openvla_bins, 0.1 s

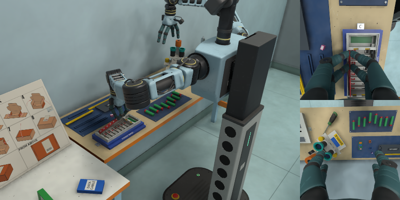R 106 -350 1750, -3 86 51, -66 36 -66, 112, tips 19 -66 131, 19 66 131, -19 66 131, -19 -66 131. L -147 74 1515, 6 80 59, 75 36 -56, 0, tips 19 6 132, 19 -8 131, -19 -7 131, -19 7 131. Base. Camera 901, 3 -86 -51

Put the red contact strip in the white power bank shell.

128 128 128 128 128 128 255 128 128 128 128 128 128 128 128 128 128 128 128 128 128 128 128 130 129 0 128 128 128 128 128 128 128 128 128 128 128 128 128 128 128
